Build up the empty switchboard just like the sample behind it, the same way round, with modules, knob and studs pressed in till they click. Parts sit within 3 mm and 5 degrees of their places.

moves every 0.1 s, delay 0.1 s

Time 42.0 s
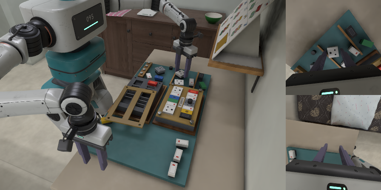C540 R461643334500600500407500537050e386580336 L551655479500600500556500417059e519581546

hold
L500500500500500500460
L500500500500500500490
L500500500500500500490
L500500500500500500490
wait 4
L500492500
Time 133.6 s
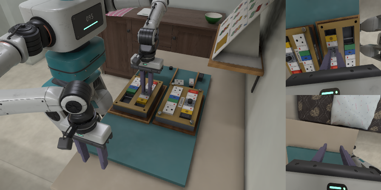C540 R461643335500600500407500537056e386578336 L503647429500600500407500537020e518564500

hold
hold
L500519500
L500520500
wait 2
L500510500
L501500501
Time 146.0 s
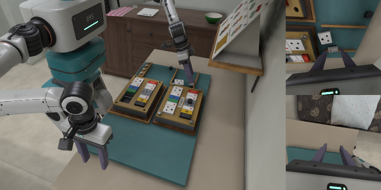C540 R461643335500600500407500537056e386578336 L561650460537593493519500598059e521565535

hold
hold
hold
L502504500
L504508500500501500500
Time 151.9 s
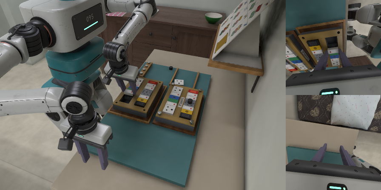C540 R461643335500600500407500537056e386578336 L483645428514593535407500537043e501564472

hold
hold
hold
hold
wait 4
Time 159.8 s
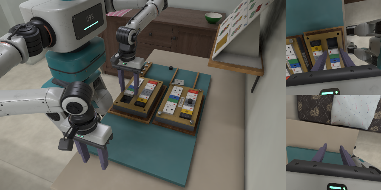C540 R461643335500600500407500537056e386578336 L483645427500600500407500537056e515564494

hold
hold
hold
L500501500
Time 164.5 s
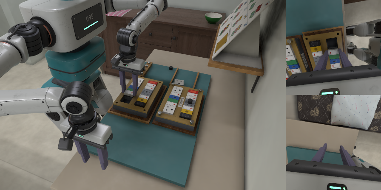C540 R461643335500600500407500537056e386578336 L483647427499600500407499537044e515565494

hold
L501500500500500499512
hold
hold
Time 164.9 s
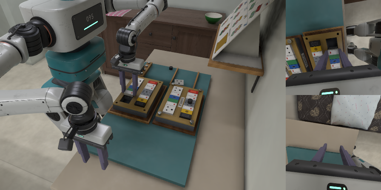C540 R461643335500600500407500537056e386578336 L483647427500600500407500537044e515565493

hold
hold
hold
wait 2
L500496500
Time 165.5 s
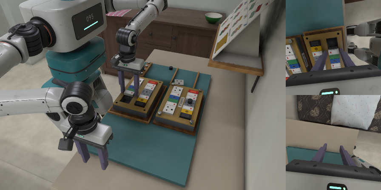C540 R461643335500600500407500537056e386578336 L483647427500600500407500537056e515565493

L500492500500500500464
L500494500
hold
hold
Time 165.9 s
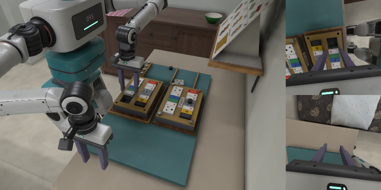C540 R461643335500600500407500537056e386578336 L483645427500600500407500537045e515564494

hold
hold
hold
L499504499
L498508499
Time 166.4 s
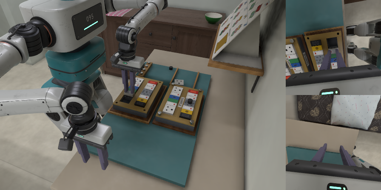C540 R461643335500600500407500537056e386578336 L483645427500600500407500537020e515564494

L499510499
L500513499
L500517499
L500519500
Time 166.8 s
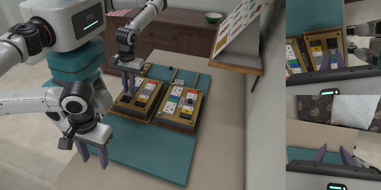C540 R461643335500600500407500537056e386578336 L483646427501600500407501537020e515565493

L500517500
hold
hold
L500508499
L501499500
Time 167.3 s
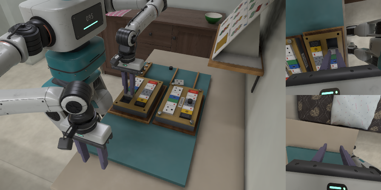C540 R461643335500600500407500537056e386578336 L483647427500600500407500537020e515566493

L505492502500503500500e501492505
L512485506500508500539
L527486514500517500500
L543492521500527500500
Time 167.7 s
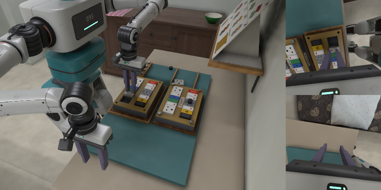C540 R461643335500600500407500537056e386578336 L485644428500600500409500542020e516563495

L552496526500532500500
L555498528500535500500
L556499529500536500500e506504538
L556499528500536500500e503501533
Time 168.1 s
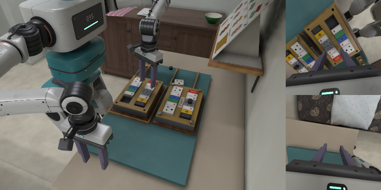C540 R461643335500600500407500537056e386578336 L507641439500600500438500578059e521565512

L556499528500536499500
L555499528500536499500
L550499525500533499500
L542501521500527499500
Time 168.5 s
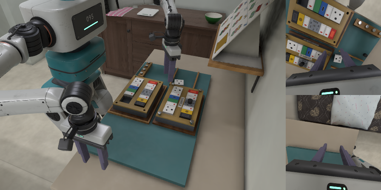C540 R461643335500600500407500537056e386578336 L532640451500600499488501599059e522567526

L526507513501517499500
L511513505501508499500
L503520501500503500500
L501524500e501509498
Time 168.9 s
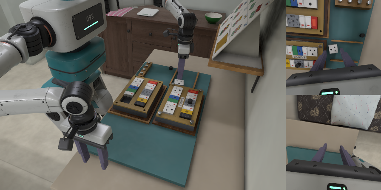C540 R461643335500600500407500537056e386578336 L545643458500600500516500599059e522570529

L500519500e500504500
L499511499e500502499
L500504499e500503500
hold
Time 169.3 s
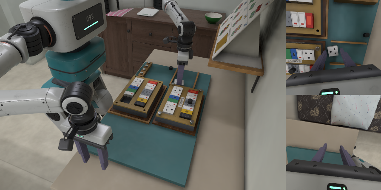C540 R461643335500600500407500537056e386579336 L545651458500600500516500599059e522573528

hold
hold
L499504500
L500508500
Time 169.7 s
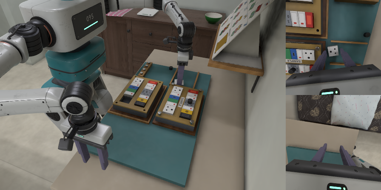C540 R461643335500600500407500537056e386578336 L545652457500600500516500599059e522573528

L500509500
L500507500
L500504500
hold
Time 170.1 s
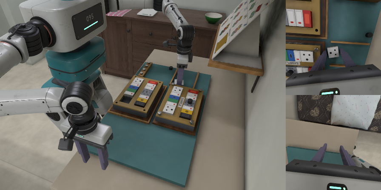C540 R461643335500600500407500537056e386578336 L545655457500600500516500599059e522575528

hold
L500500500500499500460
L500500500500499500460
L500500500500500500460
L500500500500500500460
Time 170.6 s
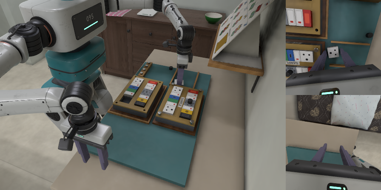C540 R461643335500600500407500537056e386578336 L545655457500600500515500599053e522575528

L500500500500500500490
L500500500500500500490
L500500500500500500490
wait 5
L500492500
L499482499
L494468496500496499500
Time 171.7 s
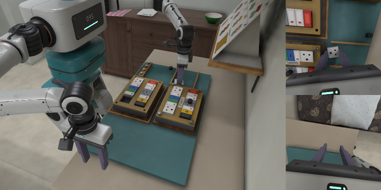C540 R461643335500600500407500537056e386578336 L545654457500600500515500599044e522575528

L485459491500491500500e499478496
L469463482500482500500e499479488
L454475473501473500500e498482481
L447488468501469500500
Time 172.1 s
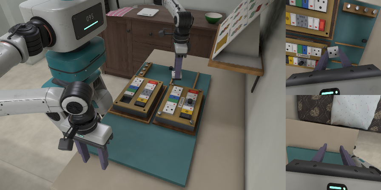C540 R461643335500600500407500537056e386578336 L537639453501600499500501600044e522567527

L444497466500467501500
L443500466499466501500
L443501466499466500500e493492461
L444501466500466500500e489491456
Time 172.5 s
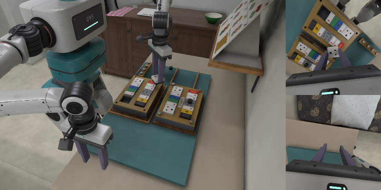C540 R461643335500600500407500537056e386579336 L513636438501600500452500588044e520563513

L445501466500466500500e486493456
L448501469499468500500e484495459
L454501473499472501500e483495464
L470504482499481501500
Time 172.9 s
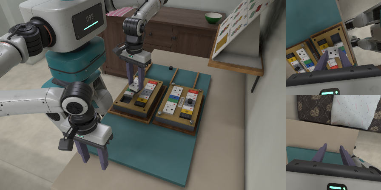C540 R461643335500600500407500537056e386578336 L488636424501600501416501554044e514559493

L486508491499490500500
L495513496
L499516499
L501513500
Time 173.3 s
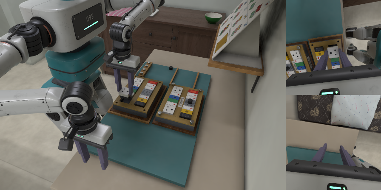C540 R461643335500600500407500537056e386578336 L479640419501600500407501537044e510560486

L500508500
hold
L500501501
hold
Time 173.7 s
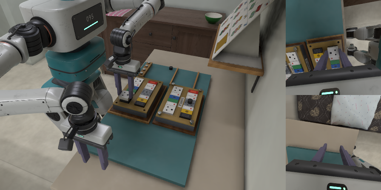C540 R461643335500600500407500537056e386578336 L479644419501600500407501537044e511562485

L501500500
hold
L500502500
L501504501
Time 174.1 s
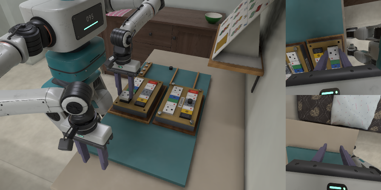C540 R461643335500600500407500537056e386578336 L479644419501600500407501537044e511562485

L501506501
L500506500
L500504500
hold
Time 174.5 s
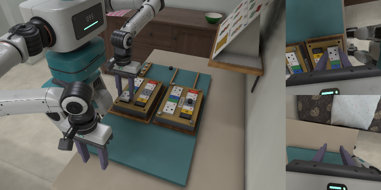C540 R461643335500600500407500537056e386578336 L480645419500600500407500537044e511563485

L500504500
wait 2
L500501499
L500498499499499500500
hold
L500499500500500500500
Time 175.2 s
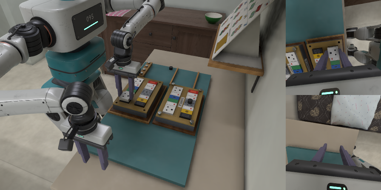C540 R461643335500600500407500537056e386578336 L480645419500600500407501536044e511563485

L500502500
L500505500
L500504500
hold
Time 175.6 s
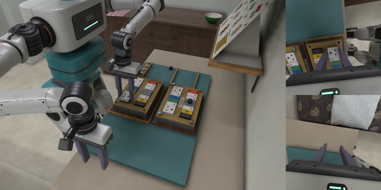C540 R461643335500600500407500537056e386578336 L480646419500600500407500536044e511563485

hold
L500504500
L501508500
L501510499
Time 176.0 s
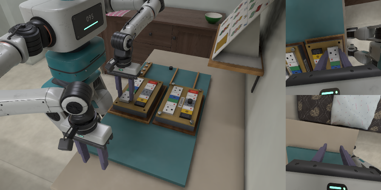C540 R461643335500600500407500537056e386578336 L480648419500600500407500536044e511564485

L501510499
L501513499
L501516499
L501517500
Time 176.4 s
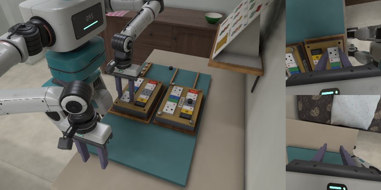C540 R461643335500600500407500537056e386578336 L480649419500600500407500536044e511565485

hold
hold
L501509499
L501502499500500500512e499497499
L501501499
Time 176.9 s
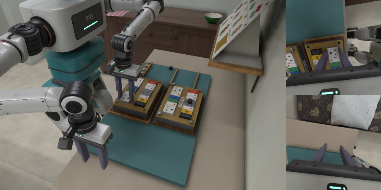C540 R461643335500600500407500537056e386578336 L480649419500600500407500536044e511566485

hold
hold
hold
hold
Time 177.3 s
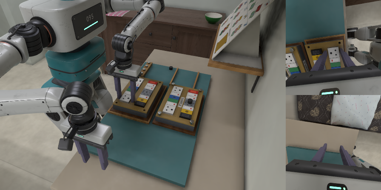C540 R461643335500600500407500537056e386578336 L480649418500600500407500536056e511565485

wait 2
L504493505
L509485512500500500479
L519483526
L529486540
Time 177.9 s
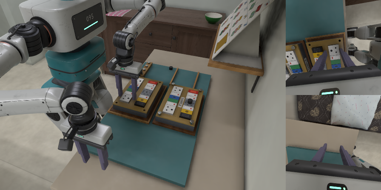C540 R461643335500600500407500537056e386578336 L482646421500600500407500536056e512563488

L535492548e516492553
L537499551501500500500e513496557
L537501552e509500558
L538502552e504502558
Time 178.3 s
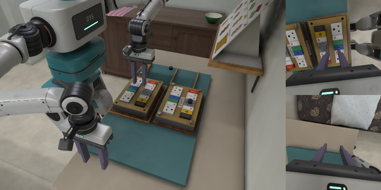C540 R461643335500600500407500537056e386579336 L496642441500600499407501536035e520560511

L538502552e499503557
L537501551e494503555
L538501552
L538501552
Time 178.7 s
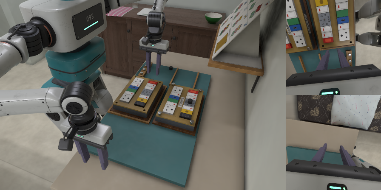C540 R461643335500600500407500537056e386579336 L513643464500600499407500536035e520561538

L538501552501500500500
L537502551e483505540
L533502546e484504532
L529502539e487504523
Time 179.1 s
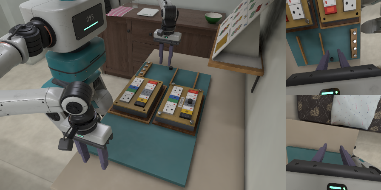C540 R461643335500600500407500537056e386578336 L530643487500600499407500536035e513565560

L519507525
L509512511
L502520503
L501524500
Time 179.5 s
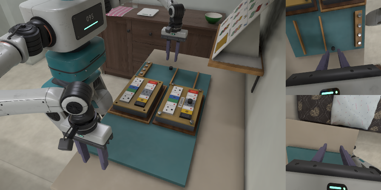C540 R461643335500600500407500537056e386578336 L539646499500600500407500537035e509567567

L500519499
L500511499
L500505500
L500501500
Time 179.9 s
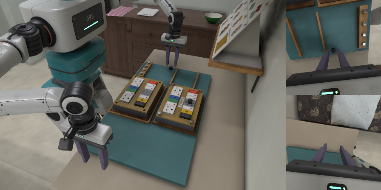C540 R461643335500600500407500537056e386578336 L539654499500600500407500536035e510570566

hold
hold
L500506500
L500511500
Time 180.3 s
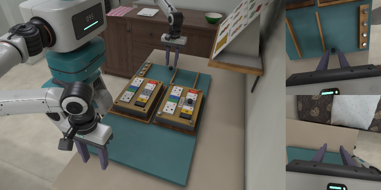C540 R461643335500600500407500537056e386578336 L539655499500600500407500536035e510570566

L500512500
L500510499
hold
hold
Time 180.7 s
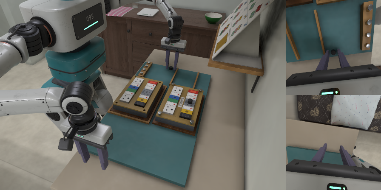C540 R461643335500600500407500537056e386578336 L539660499500600500407500536035e510572565

L500500500500500500465
hold
hold
hold
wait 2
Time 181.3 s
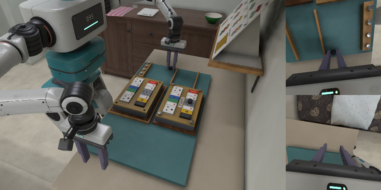C540 R461643335500600500407500537056e386578336 L539660499500600500407500536020e510572565

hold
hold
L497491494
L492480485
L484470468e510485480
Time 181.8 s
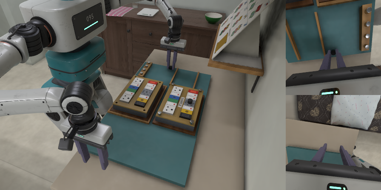C540 R461643335500600500407500537056e386578336 L538657497500600500407500536019e511571565

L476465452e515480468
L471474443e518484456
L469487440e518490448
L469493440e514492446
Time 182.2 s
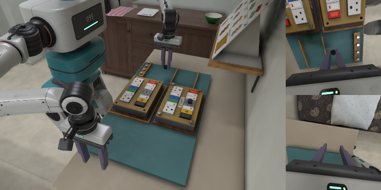C540 R461643335500600500407500537056e386578336 L527645475501600501407500536019e516564551

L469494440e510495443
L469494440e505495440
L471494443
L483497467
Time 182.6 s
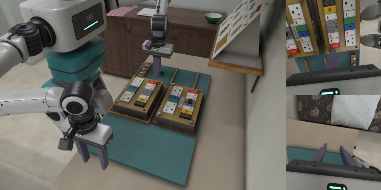C540 R461643335500600500407500537056e386578336 L513642449500600501407500536000e521561525

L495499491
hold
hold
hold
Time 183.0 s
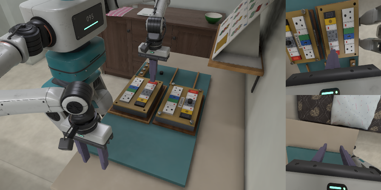C540 R461643335500600500407500537056e386578336 L510641443500600500407500536000e521561516

L502501506
L505504515500500500535
L511508532
L516511548
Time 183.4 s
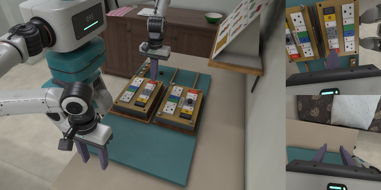C540 R461643335500600500407500537056e386578336 L512643448500600500407500536000e521562520

L518514558e495506557
L519515561e490507558
L518513557e486508554
L516512550e484508546
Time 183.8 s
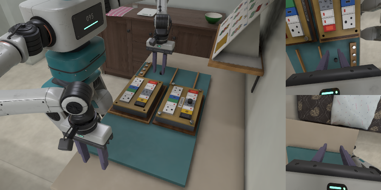C540 R461643335500600500407500537056e386578336 L520648474500600499407500536035e519565544

L511510534e488506529
L505507517
L502506506
L501507501
